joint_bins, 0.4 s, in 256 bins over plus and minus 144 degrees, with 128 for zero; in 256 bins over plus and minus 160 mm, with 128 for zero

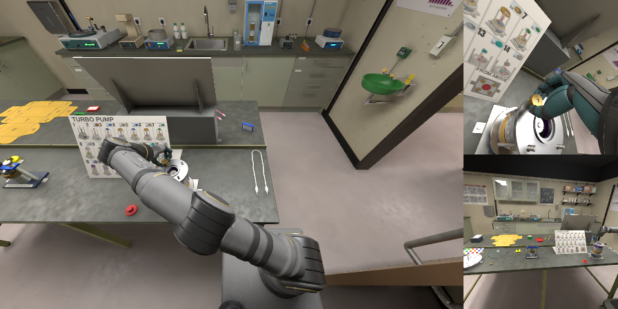R joints -83 47 -36 59 -14 75 86, 390 428 197, 4 -2 -100, 91 -41 4, 20, tips 12 23 104, 20 55 105, 5 55 104. Torso joints 569. Base. Head 0 50. Camera 15 161 687, 64 0 -77, 0 -100 0

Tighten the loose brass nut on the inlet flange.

132 133 128 118 130 137 132 14 128 128 128 128 128 128 128 128 128 128 128 128 128 128 128
